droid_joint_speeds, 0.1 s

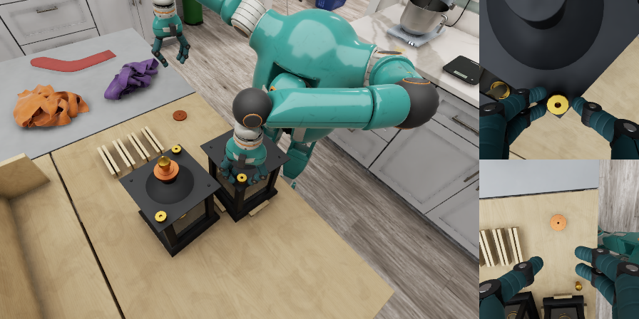R joints 146 115 -113 129 -65 101 63, 272 -375 268, 0 0 -100, -93 37 0, 37, tips 0 -28 146, 12 26 147, -12 27 147. L joints 117 40 -90 77 -67 86 163, 509 49 223, 0 0 -100, -26 97 0, 30, tips 0 24 146, 12 -23 147, -12 -23 147. Torso joints 479. Base. Camera 827 197 770, -53 -27 -80, -53 85 7

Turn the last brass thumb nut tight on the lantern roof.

[0.00, 0.00, 0.00, 0.00, 0.00, 0.00, 0.00, 0.71, 0.000, 0.000, 0.000, 0.000, 0.000, 0.000, 0.000, 0.000, 0.000, 0.00, 0.01, 0.01, 0.03, -0.01, 0.00, -0.05, 0.84, 0.000, 0.000, 0.000, 0.000, 0.000, 0.000, 0.000, 0.000, 0.000, 0.000, 0.000, 0.000, 0.00]
